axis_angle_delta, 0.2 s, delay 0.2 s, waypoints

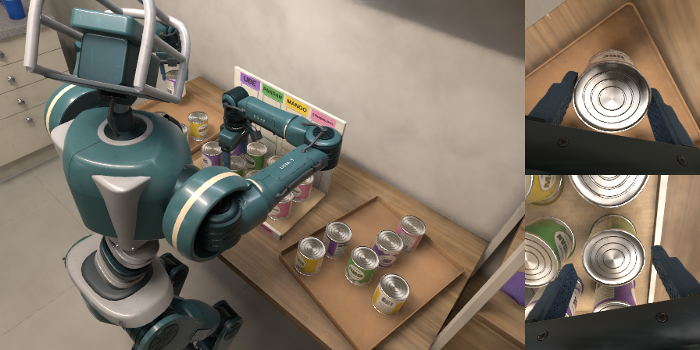R 388 47 123, 1 -1 -100, -98 -19 0, 81. L 547 525 138, 9 10 -99, 72 -69 -1, 73. Base. Camera -258 -561 914, 57 44 -70, 66 -75 7

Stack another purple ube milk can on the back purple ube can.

right position: 0.4 -3.4 2.8; rotation: -0.08 -0.38 -0.92 0.8
left position: -1.6 -3.6 3.0; rotation: 0.02 -0.03 1.00 12.1; gripper: 6.3
base: 0.0 0.0 0.0
